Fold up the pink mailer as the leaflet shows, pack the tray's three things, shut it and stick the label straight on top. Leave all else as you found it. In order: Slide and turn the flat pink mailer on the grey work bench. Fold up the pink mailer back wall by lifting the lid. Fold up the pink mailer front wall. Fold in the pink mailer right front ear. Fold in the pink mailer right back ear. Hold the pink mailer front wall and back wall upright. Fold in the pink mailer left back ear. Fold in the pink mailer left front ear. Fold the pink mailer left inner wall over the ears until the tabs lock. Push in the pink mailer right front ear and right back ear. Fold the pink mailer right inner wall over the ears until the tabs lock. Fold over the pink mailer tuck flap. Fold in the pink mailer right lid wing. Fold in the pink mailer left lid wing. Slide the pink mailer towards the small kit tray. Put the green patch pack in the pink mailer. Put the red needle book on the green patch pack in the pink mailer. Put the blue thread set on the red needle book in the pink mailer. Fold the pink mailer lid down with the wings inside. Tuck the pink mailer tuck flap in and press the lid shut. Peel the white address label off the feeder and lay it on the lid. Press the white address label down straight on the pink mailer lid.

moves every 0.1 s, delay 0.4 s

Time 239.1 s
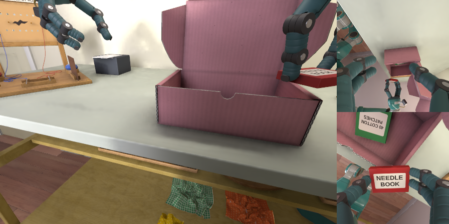C525 R547509304500600499595500532067t500452645i512536647m488536646e613453265 L461500338561577481542489590060t500539646i512462646m488462647e380463291 E517525

R485517525
R494523518
R500527512
R502525507
R502520504
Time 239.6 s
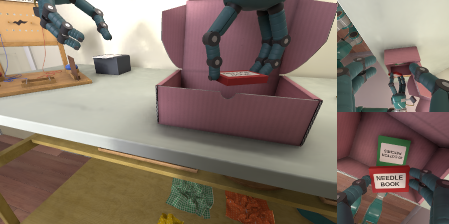C525 R529515320500600500597500523067t500452645i512536647m488536646e592458280 L461500338561577481542489590060t500539646i512462647m488462647e380463291 E517525

R501518502e500506500
R500516501
R500509500
R500503500
hold
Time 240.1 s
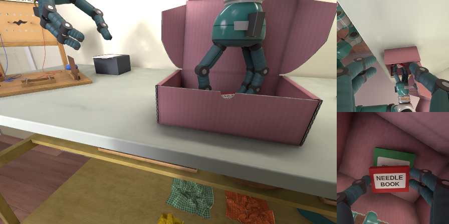C525 R530526324500600500597500523067t500452645i512536647m488536646e590464281 L461500338561576481542489590060t500539646i512462647m488462647e380463291 E517525

hold
Rt500505500i500496500m500496500
Rt500501500i500499500m500499500
Rt500498500i500502500m500502500
Rt500497500i500503500m500503500
Rt500496500i500504500m500504500
Rt500494500i500511500m500511500
Rt500496500i500514500m500512500
Rt500501500i500514500m500509500
Rt500504500i500507500m500504500
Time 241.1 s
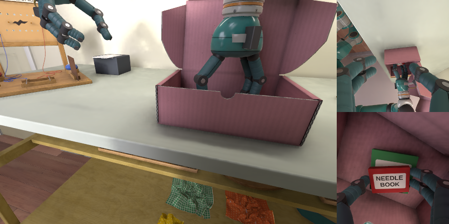C525 R530530325500600500597500523072t500449645i512538647m488538647e590465281 L461500338561576481542489590060t500539646i512462647m488462647e380463291 E517525

Ri500501500
Ri500497500
hold
hold
hold
hold
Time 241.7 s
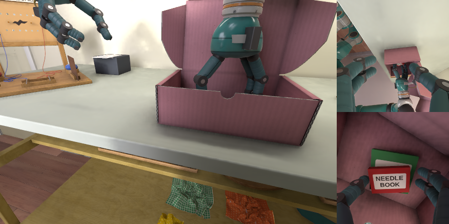C525 R530530325500600500597500523084t500449645i512551647m488549647e590465281 L461500338561576481542489590060t500539646i512462647m488462647e380463291 E517525

hold
R498482495
R497465489
R500461484500501500500
R505467480500502500500t500495500i500505500m500505500
R515476474502503500500t500487500i500513500m500513500
R525485468503505500500t500486501i500517500m500517500
R534491468503506501500t500488500
